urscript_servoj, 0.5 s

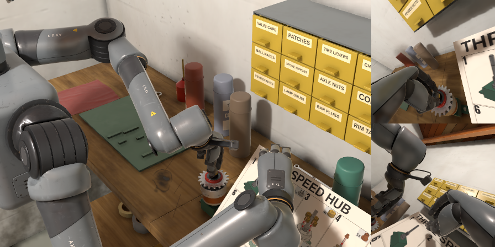R joints -11 22 41 120 109 -71 -57, 472 -359 1131, 62 55 -56, 40 39 83, 12, tips 17 32 124, 25 61 124, 6 61 124, -14 61 121. L joints 98 0 -90 87 71 -102 144, 448 -197 1042, 1 0 -100, -79 -61 -1, 10, tips 17 -34 124, 25 -62 125, 6 -58 125, -13 -41 64. Torso joints 754. Base. Camera -139 -918 1780, 49 68 -54, 80 -60 -5
servoj([-0.1840, 0.3822, 0.7090, 2.0980, 1.9049, -1.2407, -0.9862]) # right
rq_move(222) # right
set_thumb([0.017, 0.032, 0.124]) # right
set_index([0.025, 0.061, 0.124]) # right
set_middle([0.006, 0.061, 0.124]) # right
set_ring([-0.014, 0.061, 0.121]) # right
servoj([1.7097, -0.0072, -1.5708, 1.5130, 1.2394, -1.7750, 2.5154]) # left
rq_move(230) # left
set_thumb([0.017, -0.034, 0.124]) # left
set_index([0.025, -0.062, 0.125]) # left
set_middle([0.006, -0.058, 0.125]) # left
set_ring([-0.013, -0.041, 0.064]) # left
set_torso([0.754])
set_base([0.000, 0.000, 0.0000])

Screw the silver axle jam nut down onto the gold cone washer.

servoj([-0.1829, 0.3839, 0.7135, 2.0939, 1.9093, -1.2439, -0.9863]) # right
set_thumb([0.017, 0.032, 0.123]) # right
set_index([0.025, 0.061, 0.125]) # right
set_middle([0.006, 0.061, 0.125]) # right
servoj([1.7371, 0.3372, -1.7210, 1.9031, 0.8737, -1.1612, 1.8352]) # left
rq_move(255) # left
set_thumb([0.017, -0.044, 0.121]) # left
set_index([0.024, -0.055, 0.123]) # left
set_middle([0.006, -0.052, 0.123]) # left
set_ring([-0.013, -0.041, 0.059]) # left
set_torso([0.753])
set_base([0.000, 0.000, 0.0004])
